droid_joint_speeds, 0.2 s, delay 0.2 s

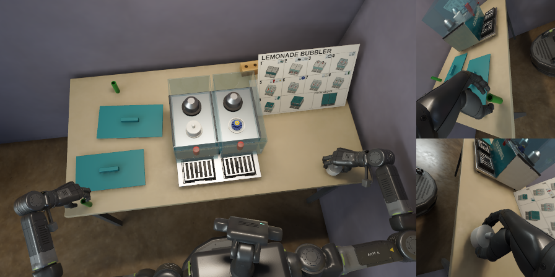R joints 84 92 -69 92 120 -72 -64, 438 -480 42, -3 -6 -100, 50 86 -7, 51, tips 15 13 124, 24 78 125, 6 79 125, -10 40 60, -21 39 54. L joints 119 93 -93 80 120 -89 -71, 410 553 99, -3 5 -100, -50 86 6, 30, tips 15 -25 125, 24 -70 125, 7 -70 125, -10 -40 66, -22 -39 60. Torso joints 112. Base. Camera 128 99 1343, 36 -5 -93, -12 -99 1

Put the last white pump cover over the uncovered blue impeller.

[0.00, 0.00, 0.00, 0.00, 0.00, 0.00, 0.00, 0.62, 0.000, 0.000, 0.000, 0.000, 0.000, 0.000, 0.000, 0.000, 0.000, 0.000, 0.000, 0.000, 0.000, 0.000, 0.000, 0.00, 0.00, 0.00, 0.00, 0.00, 0.00, 0.00, 0.69, 0.000, 0.000, 0.000, 0.000, 0.000, 0.000, 0.000, 0.000, 0.000, 0.000, 0.000, 0.000, 0.000, 0.000, 0.000, 0.000, 0.000, 0.000, 0.00]
